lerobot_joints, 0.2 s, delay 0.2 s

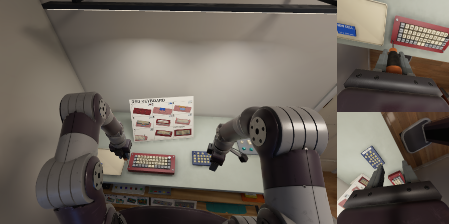R joints -1 -2 50 103 0 30 -70, 357 -183 1111, -1 0 -100, -94 33 1, 50. L joints 11 26 38 95 -1 21 170, 407 260 1031, -1 1 -100, 0 -100 -1, 30. Torso joints 892. Base. Head 4 45. Camera 22 4 1769, 70 4 -71, 6 -100 0
{"right_j1.pos": -1.1, "right_j2.pos": -2.1, "right_j3.pos": 49.9, "right_j4.pos": 102.9, "right_j5.pos": 0.2, "right_j6.pos": 29.6, "right_j7.pos": -69.8, "right_grip.pos": 54, "left_j1.pos": 11.4, "left_j2.pos": 25.7, "left_j3.pos": 38.4, "left_j4.pos": 95.3, "left_j5.pos": -1.2, "left_j6.pos": 20.9, "left_j7.pos": 169.8, "left_grip.pos": 32, "t1.pos": 891.5, "forward.pos": 0.0, "left.pos": 0.0, "turn_left.pos": 0.0, "pan.pos": 3.5, "tilt.pos": 45.5}

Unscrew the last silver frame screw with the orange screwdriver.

{"right_j1.pos": -1.1, "right_j2.pos": -2.2, "right_j3.pos": 49.9, "right_j4.pos": 103.0, "right_j5.pos": 0.2, "right_j6.pos": 29.6, "right_j7.pos": -69.8, "right_grip.pos": 54, "left_j1.pos": 11.5, "left_j2.pos": 24.6, "left_j3.pos": 38.2, "left_j4.pos": 96.0, "left_j5.pos": -0.7, "left_j6.pos": 21.3, "left_j7.pos": 167.1, "left_grip.pos": 0, "t1.pos": 891.3, "forward.pos": -0.1, "left.pos": 0.0, "turn_left.pos": 0.0, "pan.pos": 3.5, "tilt.pos": 45.5}
